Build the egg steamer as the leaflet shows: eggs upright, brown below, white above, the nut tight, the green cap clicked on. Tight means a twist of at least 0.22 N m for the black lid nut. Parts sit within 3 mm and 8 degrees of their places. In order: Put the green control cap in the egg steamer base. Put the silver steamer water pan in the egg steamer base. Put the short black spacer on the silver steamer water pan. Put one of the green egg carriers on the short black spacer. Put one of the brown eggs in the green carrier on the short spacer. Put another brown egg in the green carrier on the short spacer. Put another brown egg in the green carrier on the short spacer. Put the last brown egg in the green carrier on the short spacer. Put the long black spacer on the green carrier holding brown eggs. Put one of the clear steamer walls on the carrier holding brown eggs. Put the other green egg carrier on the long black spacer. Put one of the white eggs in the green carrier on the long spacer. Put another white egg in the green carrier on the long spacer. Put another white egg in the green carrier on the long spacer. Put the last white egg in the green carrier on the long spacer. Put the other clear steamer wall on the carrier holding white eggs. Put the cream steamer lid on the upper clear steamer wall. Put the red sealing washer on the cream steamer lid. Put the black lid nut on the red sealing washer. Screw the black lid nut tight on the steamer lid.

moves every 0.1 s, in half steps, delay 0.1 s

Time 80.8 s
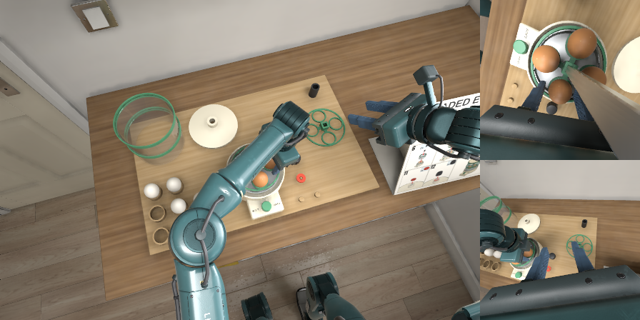C569 R563636332457570557580500560044e656604274 L519680320487599495456499590055e480615262

R494568580502528501500e455508540 L472404489497506503500
R494574587502530501500 L446412480497514503500
R494574587502530501500 L422430469498520506500e434448469
R494576587500530500500 L405446464497522508500
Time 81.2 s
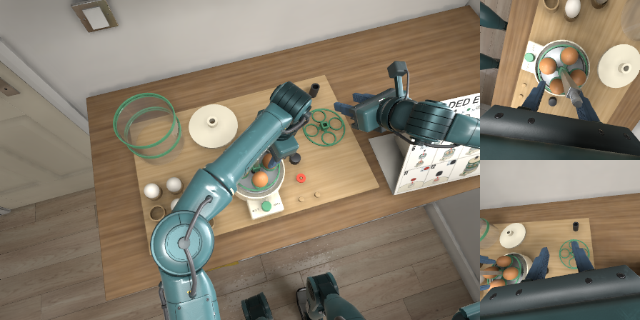C569 R562650348468570564590500544044e647605282 L513662317485599495461499592055e475605260

R494576587500530500500 L401456460497524508500
R496576587502530501500 L400460460497526508500
R497574585502530501500e423534535 L399462462497526509500
R497574585502532501500 L399460462497524509500
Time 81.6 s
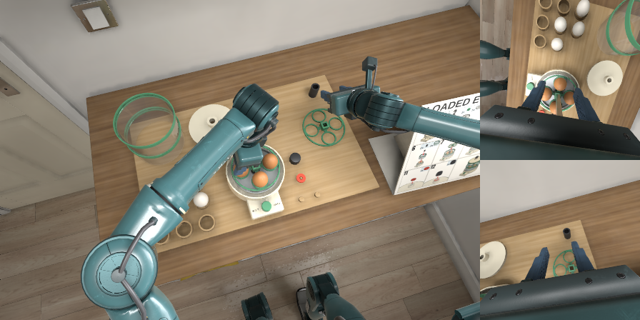C569 R561666366483570569597500525044e633612290 L492651310479598497478498597055e458596250

R495572585502530501500 L400460460497524509500
R495568578502528501500 L399460462497526508500
R496558568502524501500 L401460462499526508500
R497542547502518501500 L408464465499522508500
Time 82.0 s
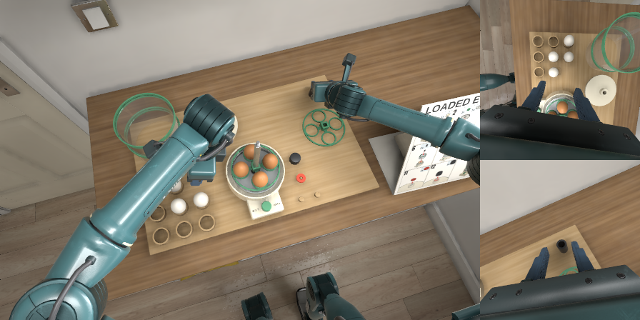C569 R560681384498569572600500503044e614622296 L471643301473596500496499600055e444593238

R498528531502512501500 L422468469499518508500
L442476478500514506500
R501504504 L463484485501510504500
L482494492
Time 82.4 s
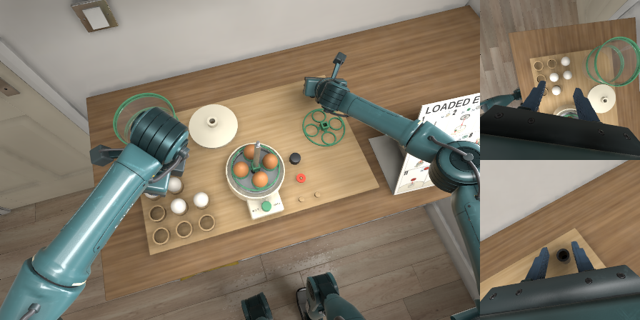C569 R559688391505569573600500494044e603628296 L454636295468595505510499599055e435592226

hold
hold
hold
hold
R500520500
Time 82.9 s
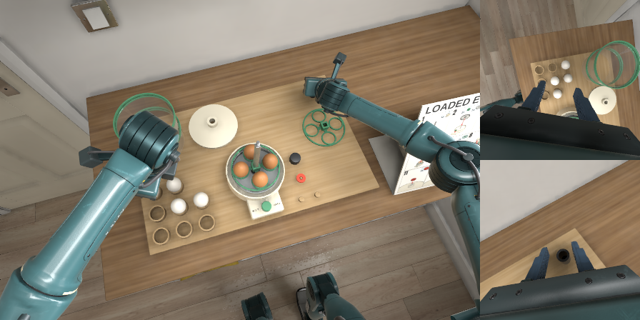C569 R559688391505568573600500494044e603628296 L451635294467594505513499599055e434592225

R502540501499500497500
R501542498
R501530498
R501516498
